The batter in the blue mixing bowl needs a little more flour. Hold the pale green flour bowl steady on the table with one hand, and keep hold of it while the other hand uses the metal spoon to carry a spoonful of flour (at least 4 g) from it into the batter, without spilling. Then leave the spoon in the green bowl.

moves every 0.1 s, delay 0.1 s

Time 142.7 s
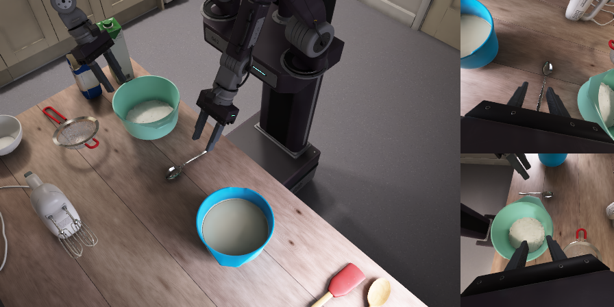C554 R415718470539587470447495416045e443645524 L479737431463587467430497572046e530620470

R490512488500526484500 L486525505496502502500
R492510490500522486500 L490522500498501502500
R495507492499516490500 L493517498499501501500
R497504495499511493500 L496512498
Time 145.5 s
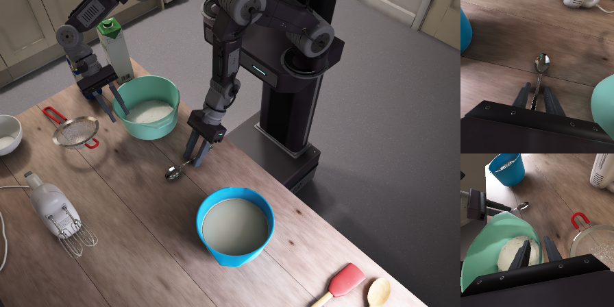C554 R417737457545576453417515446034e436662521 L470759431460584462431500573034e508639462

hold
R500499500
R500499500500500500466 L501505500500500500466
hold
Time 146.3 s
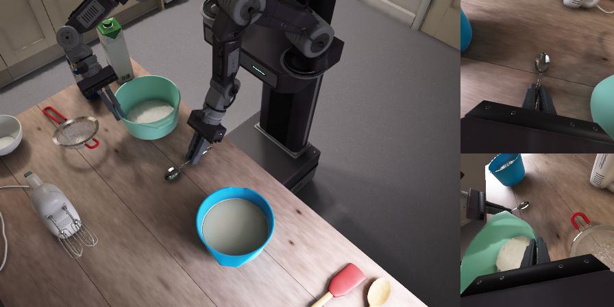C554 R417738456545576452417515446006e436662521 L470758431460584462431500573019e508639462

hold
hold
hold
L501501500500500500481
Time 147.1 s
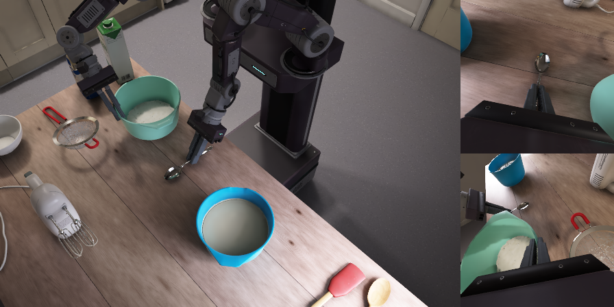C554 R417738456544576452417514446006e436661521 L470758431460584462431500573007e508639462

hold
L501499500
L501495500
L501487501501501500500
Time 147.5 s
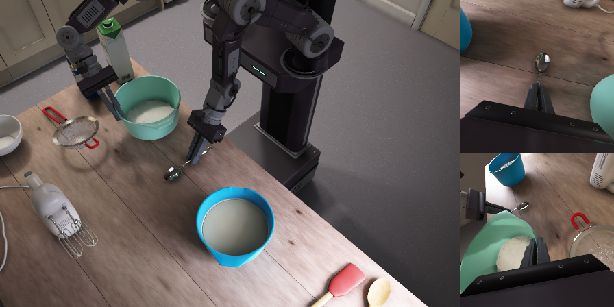C554 R417738456545576452417514446006e436662521 L470758431460584462431500573007e508639462

L502480503501502500500
L502472506502504500500
L502466509503505500500
L503462512503507498500
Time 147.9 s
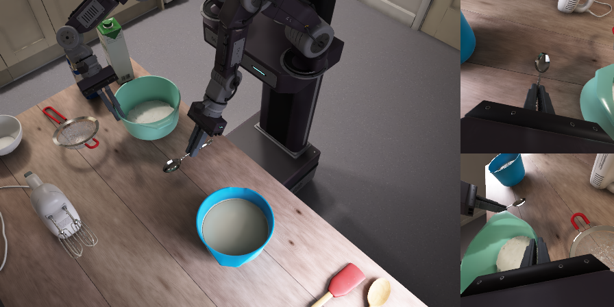C554 R417738456545576452417514446006e436661521 L471749433459584466435498576007e514632465

L503460515503509497500
L503459519503512495500
L503460522503514493500
L502462525503517490500
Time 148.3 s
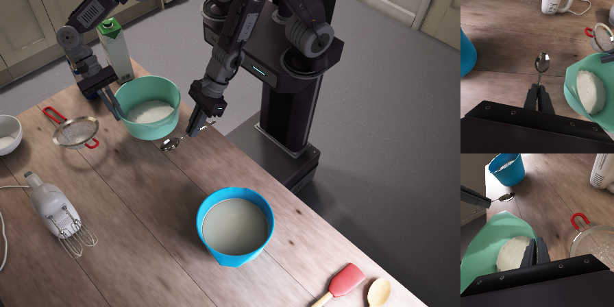C554 R417738456545576452417514446006e436661521 L472732439459588476446499584007e529620473

L501466527504520487500
L500472528504521485500
L498477526504522483500
L496481523503522481500
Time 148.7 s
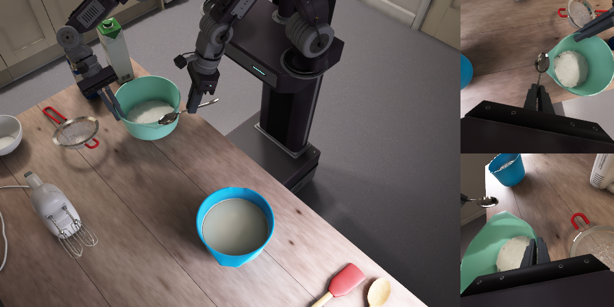C554 R417738456544576452417514446006e436662521 L472719450473596490472502596007e537615479

L494484521502521481500
L492487518501520481500
L490489516500519482500
L490490513500517483500
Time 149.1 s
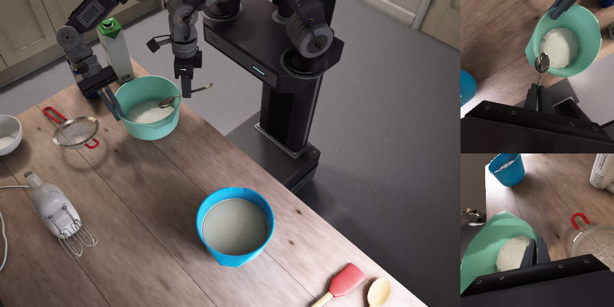C554 R417738456544576452417514446006e436661521 L469712458499600497503503600007e528619479

L490492511500514484500
L491494509499512486500
L492495508499510489500
L494496506499507492500
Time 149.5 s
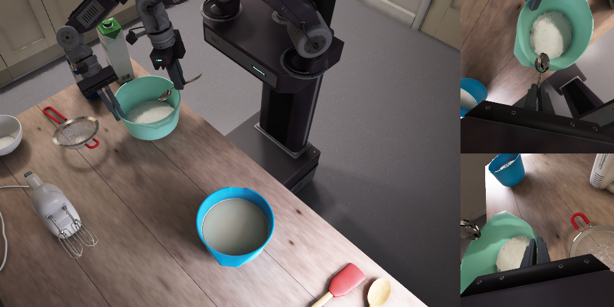C554 R417738456545576452417514446006e436661521 L465709463520598494524501597007e514628480

L497498503499504495500
L499499502
L500499501500501499500
L501499500
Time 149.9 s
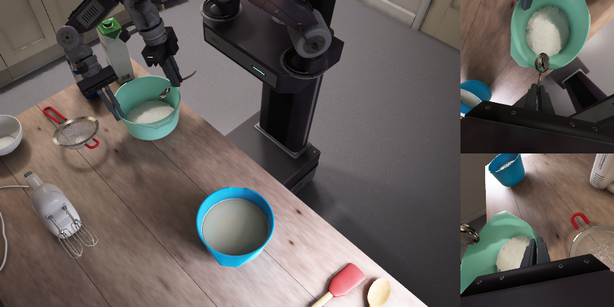C554 R417738456544576452417514446006e436661521 L463708464526596492529500596007e507633481

L502500500500500500500
hold
hold
L499506500500500499500
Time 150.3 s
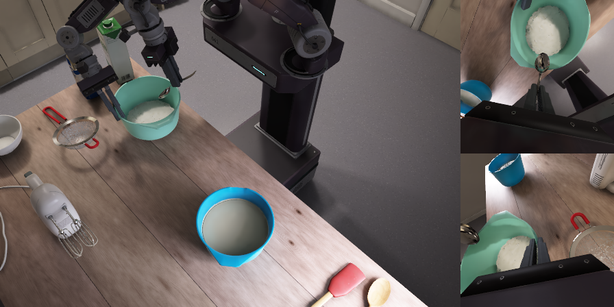C554 R417738456544576452417514446006e436661521 L463708464526596492529500596007e507633481

L498513501499500498500
L496522502498500496500
L494529502498500495500
L493534502498500494500
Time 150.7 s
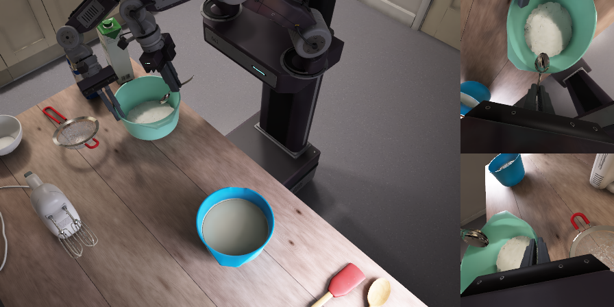C554 R417738456544576452417514446006e436661521 L461717465532594490529500596007e501640481

L493534502498500495500
L493530503499500496500
L493525503
L493521503
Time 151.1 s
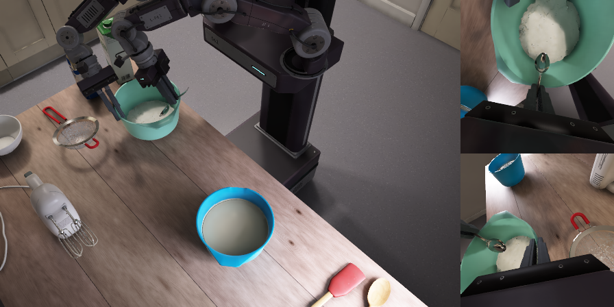C554 R417738456545576452417514446006e436661521 L457730466539592489529500596007e493654481

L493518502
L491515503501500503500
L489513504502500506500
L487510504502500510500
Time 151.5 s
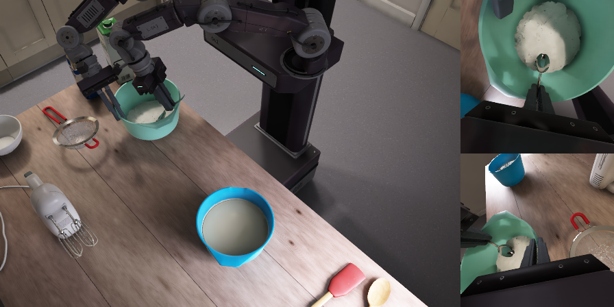C554 R417738456544576452417514446006e436661521 L454737467536593489529500596007e491659482

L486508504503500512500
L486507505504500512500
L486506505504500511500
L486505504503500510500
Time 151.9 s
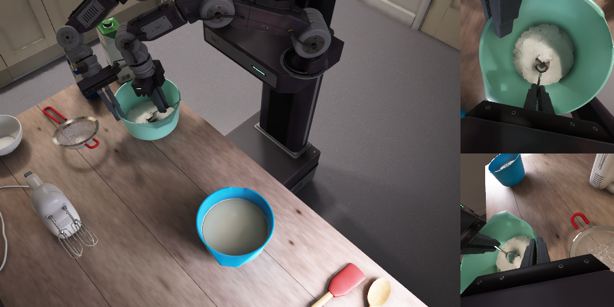C554 R417738456544576452417514446006e436661521 L447741469519598494529500596007e493653481

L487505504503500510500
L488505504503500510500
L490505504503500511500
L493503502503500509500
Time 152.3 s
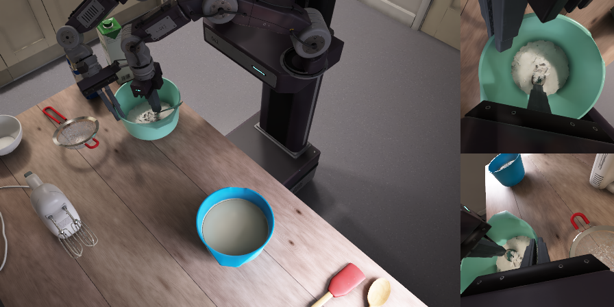C554 R417738456544576452417514446006e436661521 L442744471507600498529500596000e494651481

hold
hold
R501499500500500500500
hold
